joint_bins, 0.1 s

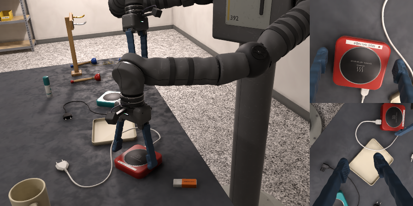R joints 74 53 -63 122 -129 105 -76, 486 -166 226, 22 28 -93, 91 29 30, 48. L joints 65 -5 -51 42 76 -112 -101, 682 9 43, 8 1 -100, 12 -99 0, 124. Camera 1120 596 565, -60 -66 -44, -72 69 -6

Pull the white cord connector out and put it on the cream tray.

128 128 128 128 128 128 128 98 127 128 127 127 127 130 127 255
